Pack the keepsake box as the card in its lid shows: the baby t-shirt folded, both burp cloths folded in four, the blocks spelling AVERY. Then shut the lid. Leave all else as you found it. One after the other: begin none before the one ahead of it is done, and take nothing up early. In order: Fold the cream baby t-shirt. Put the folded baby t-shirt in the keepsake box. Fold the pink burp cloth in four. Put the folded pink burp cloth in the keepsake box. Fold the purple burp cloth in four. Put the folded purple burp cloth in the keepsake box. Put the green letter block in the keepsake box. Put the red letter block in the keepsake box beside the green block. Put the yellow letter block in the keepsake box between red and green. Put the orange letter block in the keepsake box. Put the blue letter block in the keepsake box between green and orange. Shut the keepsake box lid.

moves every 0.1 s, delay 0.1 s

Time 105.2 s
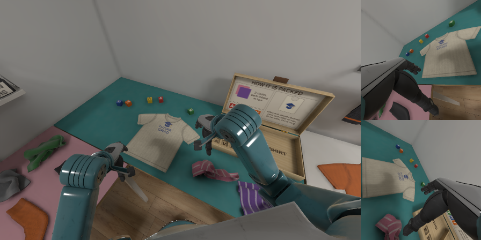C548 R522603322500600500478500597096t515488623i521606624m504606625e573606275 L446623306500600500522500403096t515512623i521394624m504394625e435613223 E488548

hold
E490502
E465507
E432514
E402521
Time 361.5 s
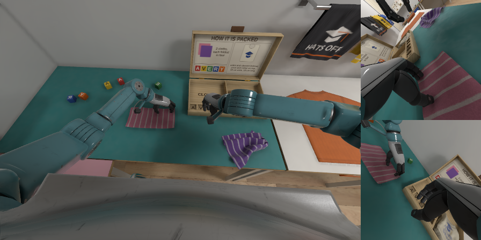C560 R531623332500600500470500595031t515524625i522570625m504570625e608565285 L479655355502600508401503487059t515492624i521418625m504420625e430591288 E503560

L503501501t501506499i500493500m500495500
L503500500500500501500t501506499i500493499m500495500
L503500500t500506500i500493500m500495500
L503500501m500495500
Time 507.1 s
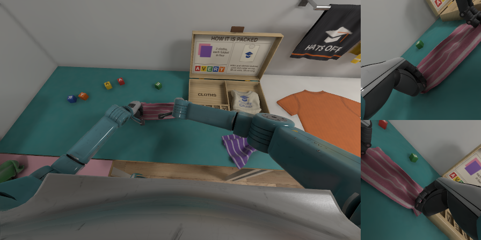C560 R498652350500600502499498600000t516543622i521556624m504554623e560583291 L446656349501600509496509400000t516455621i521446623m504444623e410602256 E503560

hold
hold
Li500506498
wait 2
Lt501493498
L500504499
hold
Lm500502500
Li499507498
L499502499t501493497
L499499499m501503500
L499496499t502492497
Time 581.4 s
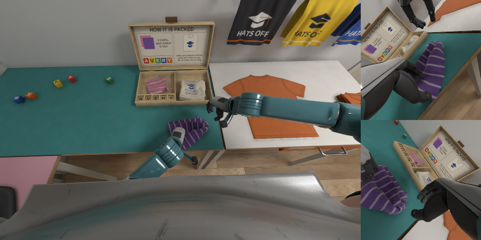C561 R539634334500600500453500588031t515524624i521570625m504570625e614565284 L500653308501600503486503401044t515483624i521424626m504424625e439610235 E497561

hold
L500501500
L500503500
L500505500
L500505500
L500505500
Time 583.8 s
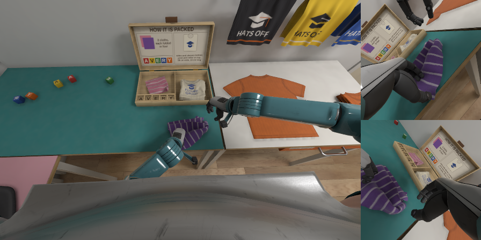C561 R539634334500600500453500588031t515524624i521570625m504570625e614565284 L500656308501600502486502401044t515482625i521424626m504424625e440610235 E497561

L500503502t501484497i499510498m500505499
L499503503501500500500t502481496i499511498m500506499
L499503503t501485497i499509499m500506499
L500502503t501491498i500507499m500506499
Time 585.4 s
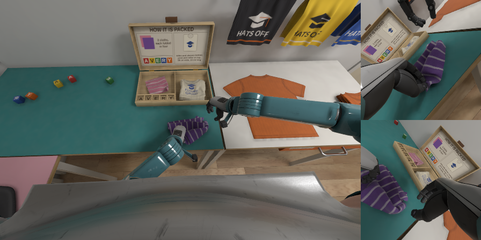C561 R539634334500600500453500588031t515524624i521570625m504570625e614565284 L501657312501600508486508401000t516457621i521444624m504442623e440610237 E497561

L499503501i500507498m500502500
Lt501492498m500502500
Lt501492497i499508497
Lt500491497m500502500
Li499509497
Lt501491497
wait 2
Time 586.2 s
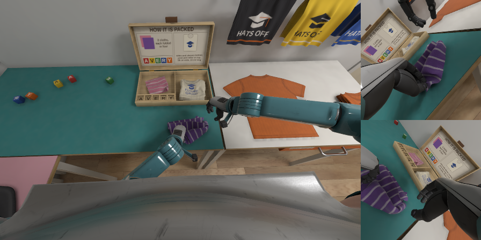C561 R539634334500600500453500588031t515524624i521570625m504570625e614565284 L501656313501600508486508401000t516457622i521444625m504445624e440610237 E497561

L499499500501500501500t501490496m500502499
L499495500
L499491501500500500500i499510496
L499490501
L499490502499500500500
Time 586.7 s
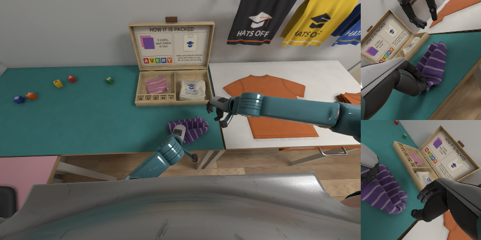C561 R539634334500600500453500588031t515524624i521570625m504570625e614565284 L500654313501600509486509401000t516457622i521444625m504446623e440610237 E497561

L499490502
L499490502
L499491501
L499495501499500500500
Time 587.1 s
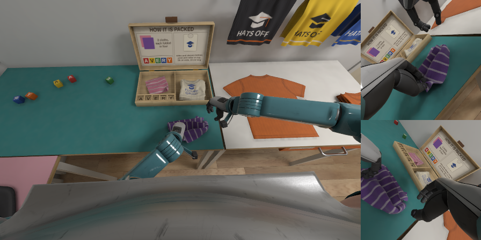C561 R539634334500600500453500588031t515524624i521570625m504570625e614565284 L500650313501600508486508401000t516457622i520444625m504446623e440610238 E497561

hold
hold
hold
L500490503
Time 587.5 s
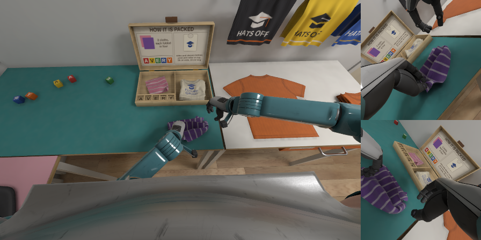C561 R539634334500600500453500588031t515524624i521570625m504570625e614565284 L500649314501600507486507401000t516457622i520444625m504446623e440610238 E497561

L499481507500501500500
L498477509500502500500
L497478509500502500500e494497519
L497478509500502501500e490496524
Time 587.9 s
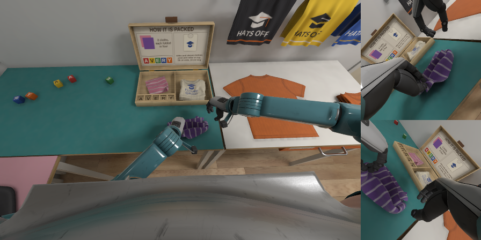C561 R539634334500600500453500588031t515524624i521570625m504570625e614565284 L499642316501600507484507401000t516457622i520444625m504446623e441610241 E497561

L497479509e493496521
L497479509500501500500e497497515
L496480508500502500500e494496517
L495481508e490494520
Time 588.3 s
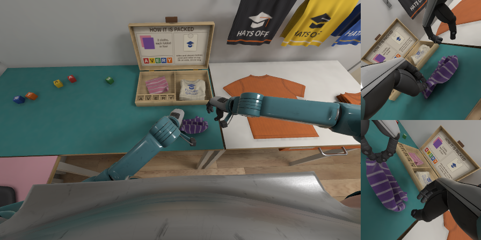C561 R539634334500600500453500588031t515524624i521570625m504570625e614565284 L498633320501600507482507402000t516457622i520444625m504446623e438608250 E497561

L495481508500501500500e493494518
L495482508500501500500
L495482508500501500500
L495481508500502500500e494493517
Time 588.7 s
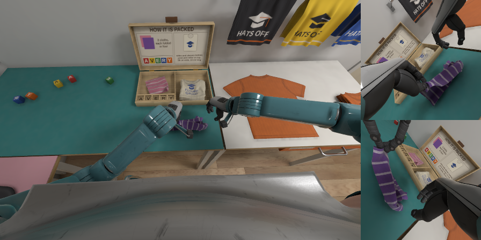C561 R539634334500600500453500588031t515524624i521570625m504570625e614565284 L496625323501600507480507402000t516457622i520444625m504446623e435606257 E497561

L495481508e490490522
L494482508500501500500e491490520
L495481507499501500500e492490519
L494479507499502500500e490488520
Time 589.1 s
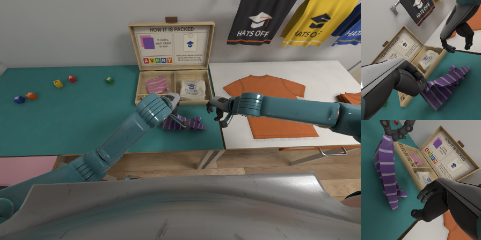C561 R539634334500600500453500588031t515524624i521570625m504570625e614565284 L493617327501600507478507403000t516457622i520444625m504446623e432602265 E497561

L493478508500502500500e492489518
L493478508500502500500e495491515
L493478507500503500500
L493477507
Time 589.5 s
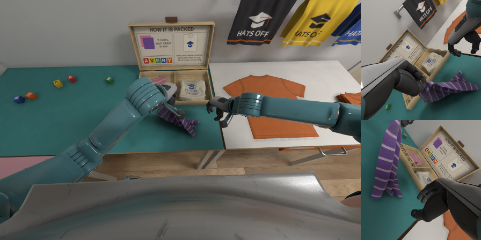C561 R539634334500600500453500588031t515524624i521570625m504570625e614565284 L491607330501600507475507403000t516457622i520444625m504446623e429598272 E497561

L492477507500502500500
L492477507500502500500
L493479506500502500500e494487515
L496486504e494490511
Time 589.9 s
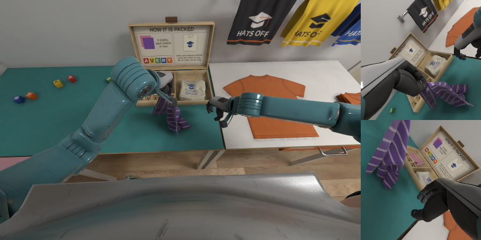C561 R539634334500600500453500588031t515524624i521570625m504570625e614565284 L487597333501600507472507404000t516457622i520444625m504446623e428594278 E497561

L498495502500501500500
L500500500
hold
hold
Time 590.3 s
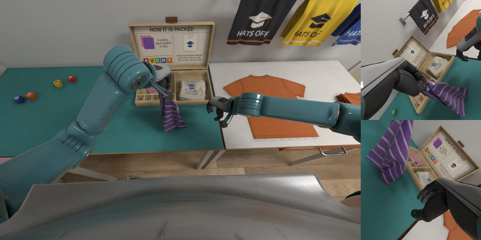C561 R539634334500600500453500588031t515524624i521570625m504570625e614565284 L486594334502600507470507405000t516457622i520444625m504446623e426591280 E497561

hold
hold
hold
hold
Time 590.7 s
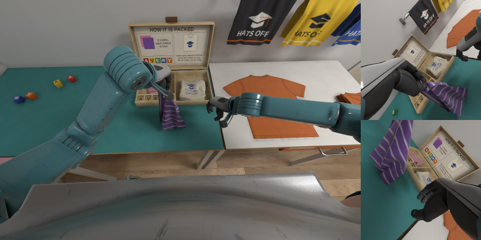C561 R539634334500600500453500588031t515524624i521570625m504570625e614565284 L486594334502600507470507405000t516457622i520444625m504446623e426591280 E497561

hold
hold
hold
hold
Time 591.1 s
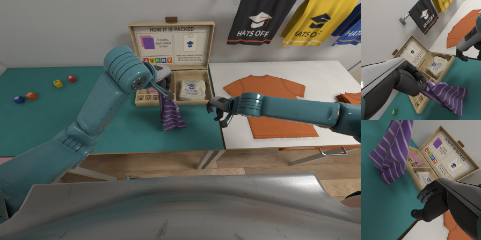C561 R539634334500600500453500588031t515524624i521570625m504570625e614565284 L486594334502600507470507405000t516457622i520444625m504446623e426591280 E497561

hold
hold
hold
hold
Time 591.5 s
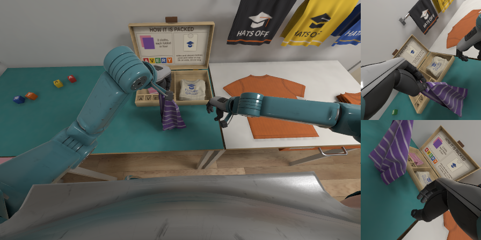C561 R539634334500600500453500588031t515524624i521570625m504570625e614565284 L486594334502600507470507405000t516457622i520444625m504446623e426591280 E497561

hold
hold
hold
hold
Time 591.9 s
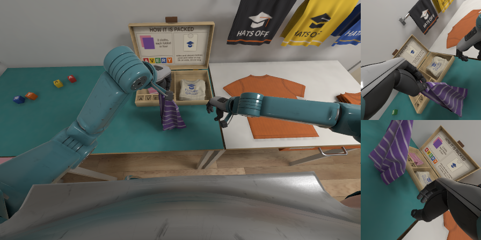C561 R539634334500600500453500588031t515524624i521570625m504570625e614565284 L486594334502600507470507405000t516457622i520444625m504446623e426591280 E497561

hold
hold
hold
R498499498499504505500t500502500 L500497500
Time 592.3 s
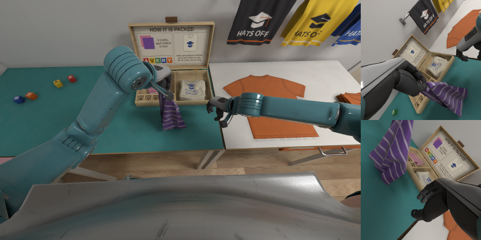C561 R539634334500600500453500588031t515524624i521570625m504570625e614565284 L486594334502600507470507405000t516457622i520444625m504446623e426591280 E497561

R495498495497508509500t500507499i500497500m500498500 L500494501
R494498494496509511500t500502500i500500501m500500501 L500492501
R494498494496509511500t501507499i500496500m500498500 L500493501
R494498494497509511500t500497500i501500500m500501500 L500493500e499495506
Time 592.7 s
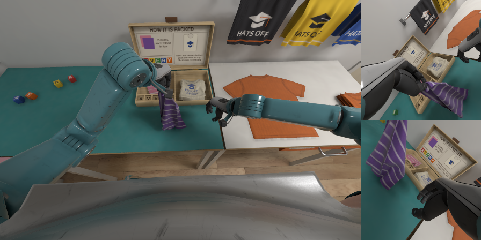C561 R537633332489599497462499592026t515528624i521569625m504569625e615566282 L486592334502600507470507405000t516457622i520444625m504446623e427590282 E497561

R494498494497509511500i500500499m500500499 L500493500e496492507
R494498494497509511500i500501500m500501500 L500493501e495491507
R494498494496509511500 L500493501e496492507
R494499494496509511500 L500493500e498494506
